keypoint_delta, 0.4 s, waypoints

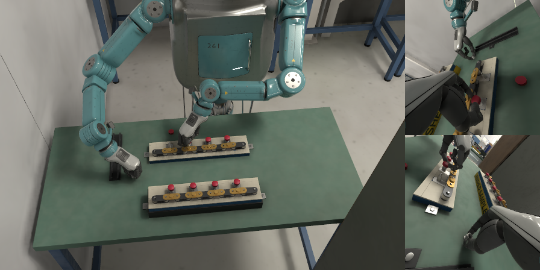R -256 1153 758, 0 100 0, 91 0 -42, 2, tips 15 35 124, 16 60 125, 6 44 69. L -55 1128 883, 3 100 0, 63 -2 77, 6, tips 18 -31 107, 18 -61 108, 6 -44 67. Base. Camera 1170, 0 78 63, 100 1 0

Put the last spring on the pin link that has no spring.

R500500499504500500496500504t501509497i501491497m500500496 L500501500505499505496499495t500504500i500496500m500500500 B500500500
